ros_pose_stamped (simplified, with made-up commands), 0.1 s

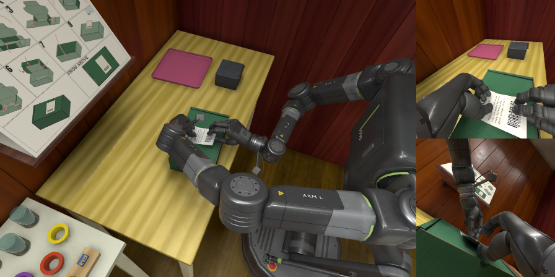R 510 1 115, 87 -2 -50, 50 0 87, 22, tips 15 26 124, 24 63 125, 6 62 125, -10 40 65, -22 39 58. L 590 7 99, -32 -39 -86, -72 70 -4, 11, tips 15 -32 124, 24 -61 125, 6 -55 123, -10 -40 66, -21 -39 60. Base. Camera 351 528 852, 19 -55 -81, -93 -37 4
right_pose: {position: {x: 0.5095, y: 0.0012, z: 0.1150}, orientation: {x: 0.618, y: 0.607, z: 0.348, w: 0.360}}
right_gripper: {position: 0.0216}
right_thumb: {thumb_x: 0.0153, thumb_y: 0.0260, thumb_z: 0.1242}
right_index: {index_x: 0.0241, index_y: 0.0628, index_z: 0.1252}
right_middle: {middle_x: 0.0065, middle_y: 0.0624, middle_z: 0.1248}
right_ring: {ring_x: -0.0100, ring_y: 0.0400, ring_z: 0.0650}
right_little: {little_x: -0.0218, little_y: 0.0393, little_z: 0.0578}
left_pose: {position: {x: 0.5904, y: 0.0070, z: 0.0995}, orientation: {x: 0.371, y: -0.891, z: 0.121, w: 0.231}}
left_gripper: {position: 0.0111}
left_thumb: {thumb_x: 0.0151, thumb_y: -0.0322, thumb_z: 0.1243}
left_index: {index_x: 0.0236, index_y: -0.0612, index_z: 0.1251}
left_middle: {middle_x: 0.0061, middle_y: -0.0554, middle_z: 0.1227}
left_ring: {ring_x: -0.0099, ring_y: -0.0400, ring_z: 0.0661}
left_little: {little_x: -0.0215, little_y: -0.0390, little_z: 0.0597}
base: {forward: 0.0000, left: 0.0000, turn_left: 0.000}

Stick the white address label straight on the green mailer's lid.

right_pose: {position: {x: 0.4971, y: 0.0016, z: 0.1151}, orientation: {x: 0.618, y: 0.608, z: 0.347, w: 0.359}}
right_gripper: {position: 0.0199}
right_thumb: {thumb_x: 0.0142, thumb_y: 0.0273, thumb_z: 0.1240}
right_index: {index_x: 0.0241, index_y: 0.0621, index_z: 0.1252}
right_ring: {ring_x: -0.0101, ring_y: 0.0403, ring_z: 0.0651}
right_little: {little_x: -0.0208, little_y: 0.0393, little_z: 0.0594}
left_pose: {position: {x: 0.5908, y: 0.0085, z: 0.0933}, orientation: {x: 0.372, y: -0.891, z: 0.117, w: 0.230}}
left_gripper: {position: 0.0164}
left_thumb: {thumb_x: 0.0152, thumb_y: -0.0321, thumb_z: 0.1243}
left_middle: {middle_x: 0.0061, middle_y: -0.0659, middle_z: 0.1277}
left_ring: {ring_x: -0.0099, ring_y: -0.0403, ring_z: 0.0666}
left_little: {little_x: -0.0205, little_y: -0.0391, little_z: 0.0598}
base: {forward: -0.0001, left: 0.0001, turn_left: 0.000}
